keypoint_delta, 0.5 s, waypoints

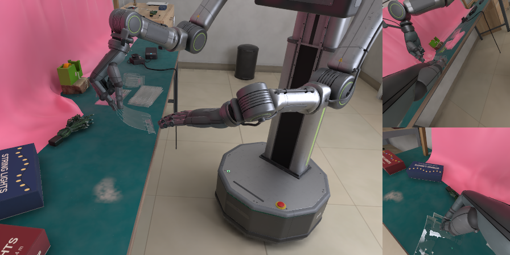R -217 390 754, 34 89 -29, -93 28 -25, 0, tips 18 47 150, 20 62 150, 8 53 76, -12 51 68, -26 49 62. L 30 470 661, -23 97 3, 78 20 -60, 35, tips 66 -123 88, 32 -170 115, 5 -182 121, -21 -172 116, -47 -146 101. Camera 1232, 2 52 85, 100 -3 0

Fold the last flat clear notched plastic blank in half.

R545507535490497478489499488t500513496i502492498m500500500r500500500l500500500 L500500500504501497497499503t500500500i500500501m500499501r500501501
